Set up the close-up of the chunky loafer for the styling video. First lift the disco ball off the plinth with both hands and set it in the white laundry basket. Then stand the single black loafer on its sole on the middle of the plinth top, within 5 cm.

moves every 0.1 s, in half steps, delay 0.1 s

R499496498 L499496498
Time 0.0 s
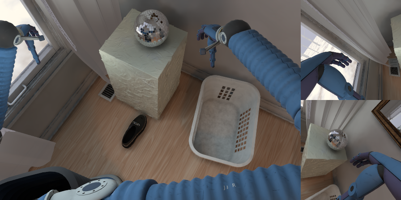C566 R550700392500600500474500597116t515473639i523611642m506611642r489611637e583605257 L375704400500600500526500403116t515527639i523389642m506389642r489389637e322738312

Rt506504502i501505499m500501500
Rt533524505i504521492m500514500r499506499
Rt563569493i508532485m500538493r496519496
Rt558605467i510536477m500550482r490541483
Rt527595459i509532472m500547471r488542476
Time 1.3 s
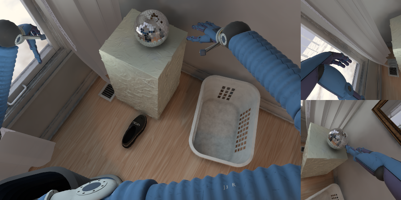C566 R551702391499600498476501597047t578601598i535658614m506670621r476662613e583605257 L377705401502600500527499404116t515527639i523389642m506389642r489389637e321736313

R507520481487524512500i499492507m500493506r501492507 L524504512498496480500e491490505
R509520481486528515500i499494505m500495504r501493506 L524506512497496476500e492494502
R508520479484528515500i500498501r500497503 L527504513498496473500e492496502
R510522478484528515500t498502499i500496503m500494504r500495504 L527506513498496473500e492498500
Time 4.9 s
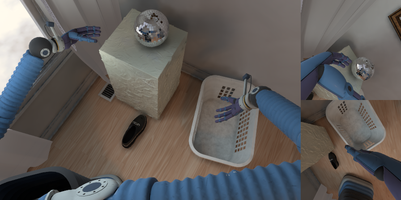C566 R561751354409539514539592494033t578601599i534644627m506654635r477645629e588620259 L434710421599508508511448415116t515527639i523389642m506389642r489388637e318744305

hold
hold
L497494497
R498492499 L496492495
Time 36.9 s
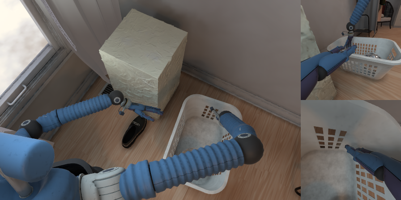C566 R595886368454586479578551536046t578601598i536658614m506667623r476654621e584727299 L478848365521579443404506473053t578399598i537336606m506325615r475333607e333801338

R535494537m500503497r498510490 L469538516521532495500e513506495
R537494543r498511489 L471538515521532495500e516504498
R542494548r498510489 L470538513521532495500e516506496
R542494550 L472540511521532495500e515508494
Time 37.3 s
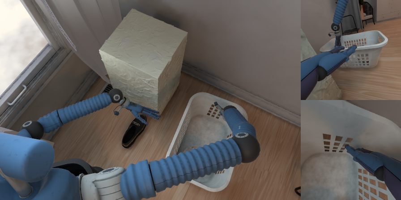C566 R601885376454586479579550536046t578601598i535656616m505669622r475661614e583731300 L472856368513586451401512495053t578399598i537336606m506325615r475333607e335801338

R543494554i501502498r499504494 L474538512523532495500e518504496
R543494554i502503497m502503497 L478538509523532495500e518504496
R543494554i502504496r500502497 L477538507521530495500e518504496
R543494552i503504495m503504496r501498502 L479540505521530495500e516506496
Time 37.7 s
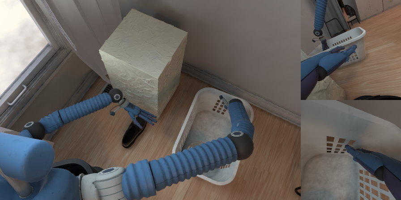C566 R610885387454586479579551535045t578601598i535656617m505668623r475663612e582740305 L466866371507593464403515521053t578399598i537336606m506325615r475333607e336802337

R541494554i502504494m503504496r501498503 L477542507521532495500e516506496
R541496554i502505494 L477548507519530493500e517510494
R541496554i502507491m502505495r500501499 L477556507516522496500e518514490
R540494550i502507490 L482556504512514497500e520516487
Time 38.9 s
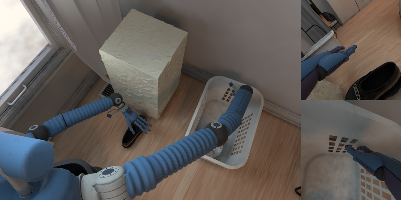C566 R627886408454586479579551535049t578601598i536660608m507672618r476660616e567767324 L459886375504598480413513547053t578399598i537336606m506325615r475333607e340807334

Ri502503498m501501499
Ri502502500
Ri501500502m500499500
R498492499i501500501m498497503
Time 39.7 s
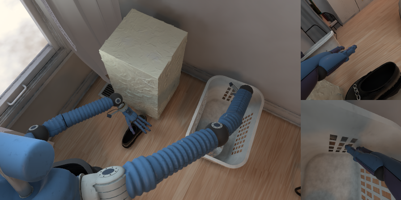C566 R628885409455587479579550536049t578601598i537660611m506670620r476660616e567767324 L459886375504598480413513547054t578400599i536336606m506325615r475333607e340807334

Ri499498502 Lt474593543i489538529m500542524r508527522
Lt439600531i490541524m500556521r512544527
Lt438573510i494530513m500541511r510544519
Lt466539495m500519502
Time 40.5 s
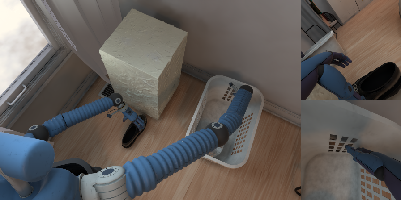C566 R628885408455587479579550536047t578601598i536657614m506670620r476660616e567767324 L459886375504598480413513547116t516527639i523389642m506389642r489388637e340807334

R484480491 Lt500499500i500502500m500501500r500502500
R468462485 Lt500494502i500505501m500502500
R461438480 Lt500498500i500502500m500503500
R454426478 L500500500t500501500m500501500
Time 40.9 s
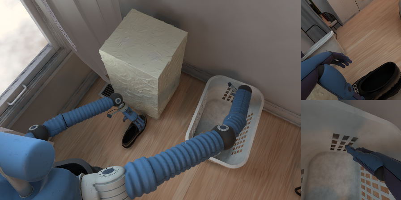C566 R624881407455587479579550536047t578601598i536657614m506670620r476660616e572760318 L459886375504598480413513547116t515524640i523392642m506390642r489390637e340807334

R456412477 L501520498i500498500
R461402480 L503544497500502500500t500501500
R463396482 L503568497
R461396482 L503584497e556524477
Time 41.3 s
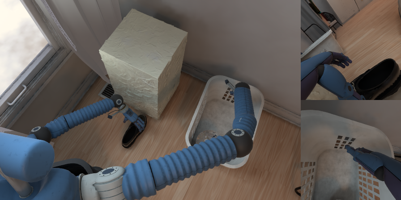C566 R615863402455587480579549536047t578601598i536657614m506670620r476660616e581739307 L459893375504598480413513548116t515526639i523391642m506391642r489390637e343809332

R461396484 L501592498e562522475
R463394484 L501588498e572520473
R463394482e508450463 L500578498e572516473
R463398482 L498560499e566508476
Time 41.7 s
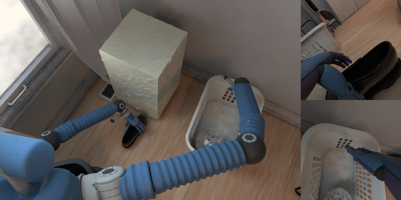C566 R607842399455587480579549536047t578601598i536657614m506670620r476660616e584721297 L459913374504598479413514548116t515526639i523391642m506391642r489390637e354814327

R468414485 L500542498e556504483
R477432489 L500526498
R486462495
R493482497
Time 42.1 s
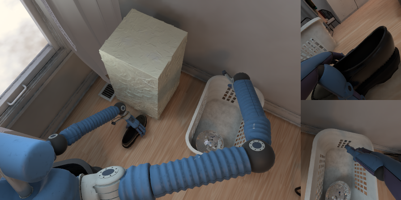C566 R601826396455587480579549536047t578601598i536657614m506670620r476660616e585710289 L459923374504598479413514548116t515526639i523391642m506391642r489390637e364815324

R498494499 L500494500
hold
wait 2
R498494500 L498494500
hold
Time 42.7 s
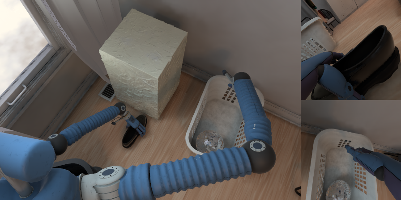C566 R600825396455587479579550536047t578601598i536657614m506670620r476660616e585709288 L459922374504598480413513548116t515526639i523391642m506391642r489390637e364815324

R498494500
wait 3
Lt500497501i500503500m500504500r500504500
Lt500496502i500505500m500505500r500506500
Lm500506500r500506500
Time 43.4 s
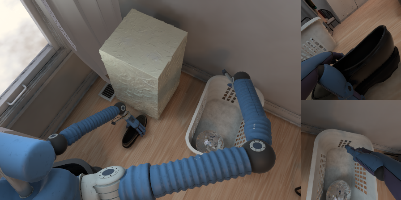C566 R600825396455587479579550536047t578601598i536657614m506670620r476660616e585710288 L459922374504598480413513548116t515525640i523391642m506392642r489391637e364815324

Lt500495501i500505500m500506500r500506500
Lt500495501i500505500m500505501r500506500
L500496500t500495500i500505500m500505500r500506500
Lt500496500i500505500m500505500r500501500
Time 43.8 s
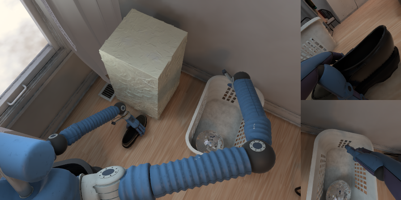C566 R600825396455587479579550536047t578601598i536657614m506670620r476660616e585710288 L459922374504598480413513548104t515518641i523398642m506400642r490399637e364815324

Lt500496500i500505500m500505500
Lt499497502i500505500m501500500
Lt499497502i500505500
Li501500500
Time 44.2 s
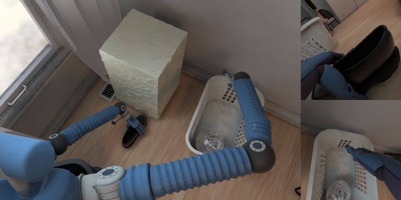C566 R600825396455587479579550536047t578601598i536657614m506670620r476660616e585709288 L460922374504598480413513548095t515514642i523404642m506402642r490399637e365815324

Lt500494501i500502500m500502500r500502501
Lt501485502i499508500m499505500r500503501
L500494498t501476503i499514500m499508500r500504501
L499484496t501476502i499515499m500509499r500505500
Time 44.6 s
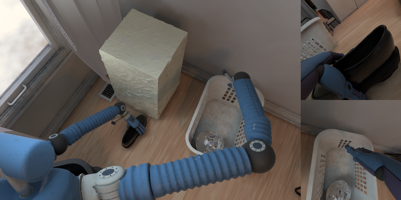C566 R600825396455587479579550536047t578601598i536657614m506670620r476660616e585709288 L459922375504598480413514548089t515509644i523406642m506403642r490400638e364815324

L498468492t501477503i499515499m500509499
L502440483t501478504r500505500
L506406474r500505500e428494519
L509398469e435488521
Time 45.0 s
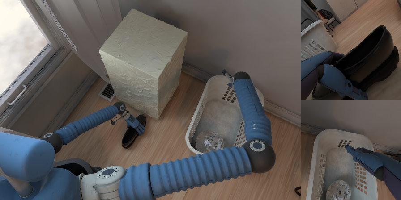C566 R600825396455587479579550536047t578601598i536657614m506670620r476660616e585709288 L459914372504598480413513548084t515505645i522407642m506404642r490402637e357816325

L510412473t500481502i500516499m500509499e457486516
L510440479e481492508
Le499498502
L500490498
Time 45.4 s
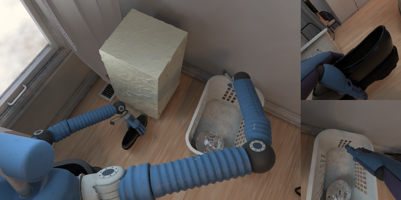C566 R600825396455587479579550536047t578601598i536657614m506670620r476660616e585709288 L462899367504598480413513548082t515504646i523408642m506405642r490402637e344813329

L500494498r500506500
hold
L503480495t501480503i499514500m500507500r500505500
L507462488r500505500
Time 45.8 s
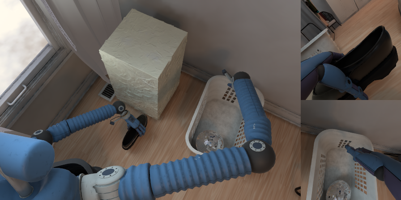C566 R600825396455587479579550536047t578601598i536657614m506670620r476660616e585710288 L461899367504598480413513548087t514508644i523406642m506404642r489401637e344813329

L512440481500498500500
L518422473t500484502i499517499m501510499e483482514
L523408468500496500500e482476521
L527400465500494500500e484474520
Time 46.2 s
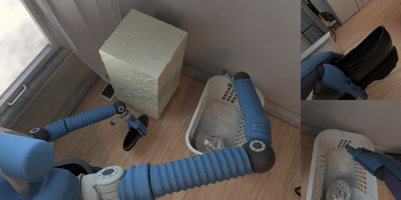C566 R600825396455587479579550536047t578601598i536657614m506670620r476660616e585709288 L465886362504598480413513547082t515503646i522408643m506405643r489402638e340811331

L528398463500492498500t501483502i500514499m500507499r500506500e488476517
L531396464500492498500e492474520
L531396464498492499500e499474521
L531396464498490499500e503474520
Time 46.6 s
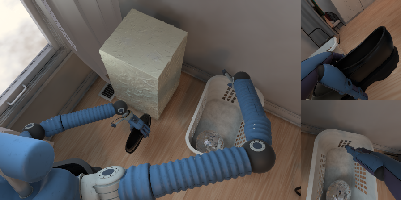C566 R600825396455587479579550536047t578601598i536657614m506670620r476660616e585709288 L471866354505598481410513542085t515507645i523408643m506405643r489403638e335804335

L531394466500488500500t500480503m500507499r500504500e505470519
L532394468500488500500e509468521
L532396468500488498500e511468522
L532396470500488498500e513466522
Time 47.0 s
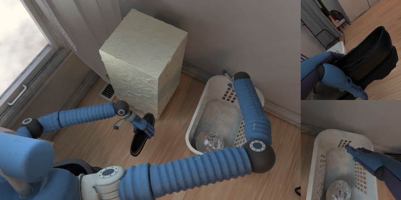C566 R600825396455587479579550536047t578601598i536657614m506670620r476660616e585709288 L478844347507598481407513534083t515504646i523406643m506404643r489401638e335797340

L532394470498488499500t500486502i499516499m500509499r500506500e520464522
L531392472500486498500e521460522
L529392475500486498500e523460521
L530392479500486498500e528458522
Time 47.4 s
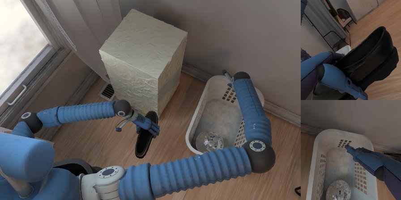C566 R600825396455587479579550536047t578601598i536657614m506670620r476660616e585709288 L485823342510598482404514524084t514506645i523407643m506405643r489402638e337789346

L530392481500486498500e526430533
L527390483500486498500e524406540
L526388488500486498500e522386540
L526390490500486498500e522388534
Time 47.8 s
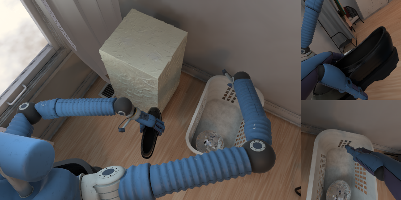C566 R600825396455587479579550536047t578601598i536657614m506670620r476660616e585709288 L492800338512598482402515514084t514506645i523407643m506405643r489402638e341773353

L523390495500484500500e524408523
L522392499500484498500e523408519
L518392506500484498500e517394519
L515392513500484498500e513384513
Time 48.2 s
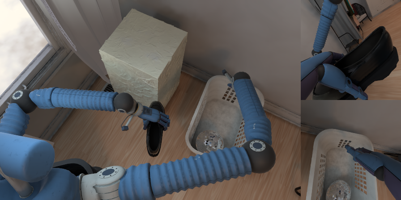C566 R600825396455587479579550536047t578601598i536657614m506670620r476660616e585709288 L497778337515598484401515503084t514506645i523407643m506405643r489402638e345750359

L514392517500482498500e506360507
L512392526501482498500e506332499
L508394535501480498500e499318486
R498496499 L503400547500478498500e501344477
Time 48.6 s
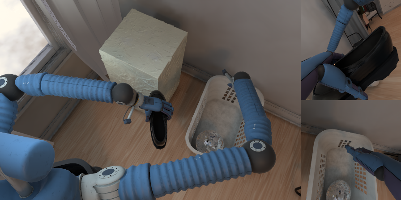C566 R600825396455587479579550536047t578601598i536657614m506670620r476660616e585709288 L501756342518597486402516490084t514506645i523407643m506405643r489402638e346718360

L497400558500478498500e497392478
L494412569501478498500e498410476
L490422578501478498500e495428479
L487432583501478498500e501456485
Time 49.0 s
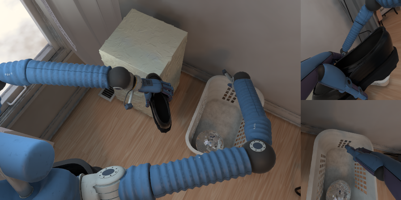C566 R600826396455587479579550536047t578601598i536657614m506670620r476660616e585710288 L500736358521597490406517472084t514506645i523407643m506405643r489402638e343685354

L482438590501478498500e496478493
L479454595502478500500e500494498
L478466600502478500500e502500500
L476474600501478498500e507506503
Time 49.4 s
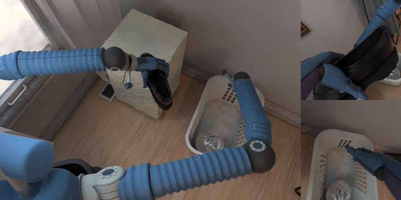C566 R600825396455587479579550536047t578601598i536657614m506670620r476660616e585709288 L497727377523597493411518459084t514506645i523407643m506405643r489402638e341681352

L475484602501480498500e507512504
L475490602501480498500e514512505
L476498600502480500500e514528509
L476508600502480500500e518544514
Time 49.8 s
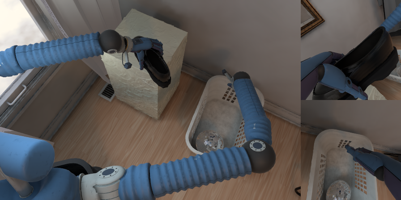C566 R600825396455587479579550536047t578601598i536657614m506670620r476660616e585709288 L492725399525597497418519445084t514506645i523407643m506405643r489402638e341681352

L476516600502480500500e524540513
L476518598504482499500e525534511
L477524596504484499500e529536510
L477532596501486498500e532544513
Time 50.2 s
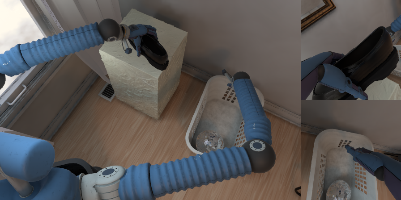C566 R600825396455587479579550536047t578601598i536657614m506670620r476660616e585709288 L487730422525597501427520435084t514506645i523407643m506405643r489402638e343688355

L479546593501488498500
L480548589502492500500
L483550578
L488552562502498500500e543562508
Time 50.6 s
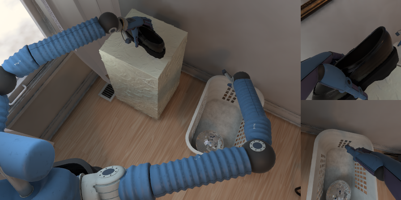C566 R600825396455587479579550536047t578601598i536657614m506670620r476660616e585709288 L483741442525597503432520430084t514505645i523407643m506405643r489402638e348698357

L489548550e538552505
L492538535
L495534522
L495522514
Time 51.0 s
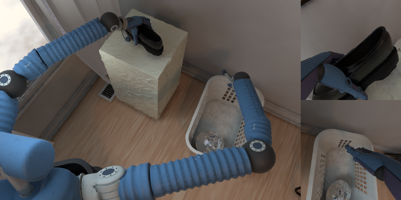C566 R600825396455587479579550536047t578601598i536657614m506670620r476660616e585709288 L481752453526597503432520429084t514505645i523407643m506405643r489402638e353708359

L497510505
L498502499t501484502i499515499m501507500
hold
hold
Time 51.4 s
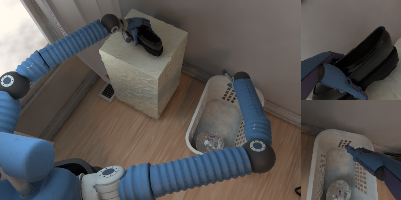C566 R600825396455587479579550536047t578601598i536657614m506670620r476660616e585709288 L481756454526597503432521429086t515507645i522407643m506404643r489402638e354711359

hold
hold
hold
L499490496
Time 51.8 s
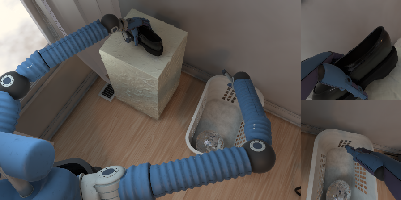C566 R600825396455587479579550536047t578601598i536657614m506670620r476660616e585709288 L481756454526597504432521429083t515504645i522406643m506404643r489401638e354711359

L499490494
hold
hold
Lt499485503r500505500
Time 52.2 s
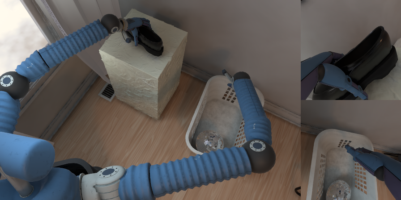C566 R600825396455587479579550536047t578601598i536657614m506670620r476660616e585709288 L481756454526597504432521429086t515506645i522406643m506404643r489401638e354711359

hold
L497496497
L497502497
L498504499t500484502r500505500
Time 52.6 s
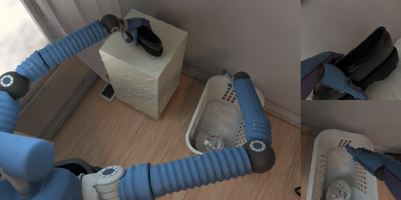C566 R600825396455587479579550536047t578601598i536657614m506670620r476660616e585709288 L481756454526597504432521429083t514505646i522407643m506405643r489402638e354711359

L500504498
L500502498
L499502496
L497502497t501483503i499515499r500504500
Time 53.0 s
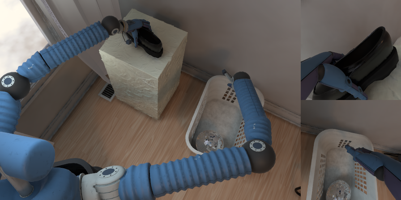C566 R600825396455587479579550536047t578601598i536657614m506670620r476660616e585709288 L481759454526597504432521429085t514506645i522407643m506404643r489402638e354713359

L497504497
L499492496
Lt499486502i499516499r500505500
hold
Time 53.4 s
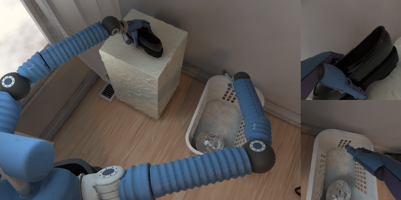C566 R600825396455587479579550536047t578601598i536657614m506670620r476660616e585709288 L481759454526597503432520429083t515505646i522408643m506405643r489403638e354713359

hold
hold
hold
L499492496
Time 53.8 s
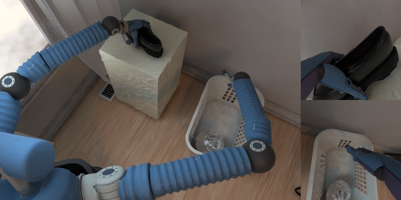C566 R600825396455587479579550536047t578601598i536657614m506670620r476660616e585709288 L481759454525597503432520429084t514506645i522408643m506405643r489403638e354713359

hold
hold
hold
hold
